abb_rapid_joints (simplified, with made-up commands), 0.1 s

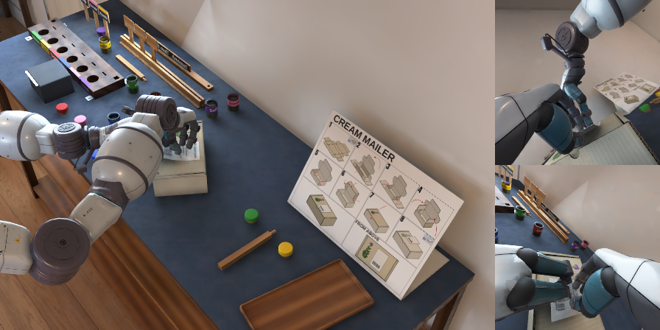R joints 85 14 -68 73 53 -60 14, 851 128 103, 0 1 -100, 76 65 0, 14, tips 22 41 153, 30 75 154, 6 75 154. L joints 36 34 -34 106 -41 -27 76, 792 145 107, 80 -16 -58, -57 10 -81, 18, tips 21 -38 153, 30 -77 155, 6 -77 155. Torso joints 490. Base. Camera 592 -1150 1324, 24 66 -71, 94 -34 0
T_ROB_R: MoveAbsJ [85.1,13.9,-67.6,72.8,52.9,-59.6,13.6], v10, fine, tool0;
T_ROB_R: g_MoveTo 14.0;
T_ROB_R: Set_thumb [21.8,40.6,152.7];
T_ROB_R: Set_index [29.8,75.1,154.3];
T_ROB_R: Set_middle [6.0,75.0,154.1];
T_ROB_L: MoveAbsJ [36.5,33.9,-33.6,106.0,-40.6,-26.6,75.7], v10, fine, tool0;
T_ROB_L: g_MoveTo 18.2;
T_ROB_L: Set_thumb [20.8,-38.2,152.8];
T_ROB_L: Set_index [30.1,-76.7,154.6];
T_ROB_L: Set_middle [6.2,-76.8,154.7];
Set_torso [489.6];
Set_base [0.0,0.0,0.0];

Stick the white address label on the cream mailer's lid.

T_ROB_R: MoveAbsJ [84.2,13.7,-67.9,72.0,52.7,-58.5,13.2], v100, fine, tool0;
T_ROB_R: g_MoveTo 14.4;
T_ROB_R: Set_thumb [21.5,40.3,152.7];
T_ROB_R: Set_index [29.8,74.7,154.5];
T_ROB_R: Set_middle [6.0,74.7,154.3];
T_ROB_L: MoveAbsJ [36.4,33.8,-33.6,105.8,-40.7,-26.5,75.7], v10, fine, tool0;
T_ROB_L: g_MoveTo 18.5;
T_ROB_L: Set_thumb [20.4,-37.9,152.4];
T_ROB_L: Set_index [30.0,-75.9,154.6];
T_ROB_L: Set_middle [6.2,-77.0,154.8];
Set_base [0.1,0.1,0.0];
